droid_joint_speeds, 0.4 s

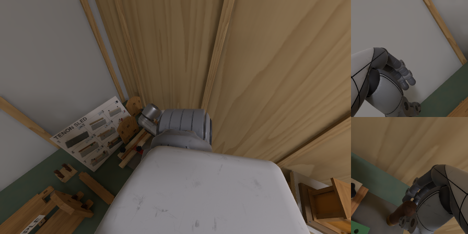R joints -10 15 30 112 -19 -106 79, 246 -646 928, 0 0 -100, -44 -90 0, 23, tips 15 31 133, 26 70 135, 5 71 135, -11 47 60. L joints 44 48 -40 118 38 -55 35, 693 117 1202, 33 -23 -91, -75 52 -41, 32, tips 15 -27 134, 25 -75 135, 7 -74 135, -11 -75 131. Torso joints 890. Base. Head -81 46. Camera 68 -81 1590, 11 -69 -72, -99 -16 0

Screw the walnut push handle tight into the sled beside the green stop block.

[0.00, 0.00, 0.00, 0.00, 0.00, 0.00, 0.00, 0.76, -0.004, -0.091, 0.039, 0.007, 0.046, 0.014, 0.000, 0.050, 0.021, 0.000, 0.000, 0.000, 0.00, 0.00, 0.00, 0.00, 0.00, 0.00, 0.00, 0.70, 0.000, 0.000, 0.000, 0.000, 0.000, 0.000, 0.000, 0.000, 0.000, 0.000, 0.000, 0.000, 0.000, 0.000, 0.000, 0.000, 0.00, 0.00]
